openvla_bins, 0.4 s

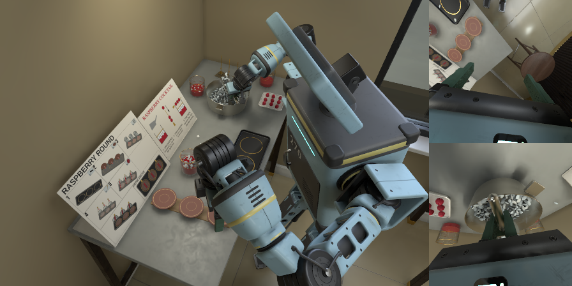R 94 -232 1568, -17 27 95, -94 26 -24, 15. L -2 165 828, -2 68 74, 21 72 -66, 110. Base. Camera 1970, 1 -68 -74

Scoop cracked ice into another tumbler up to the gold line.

71 121 125 134 151 156 0 128 128 128 128 128 128 255 128 128 128
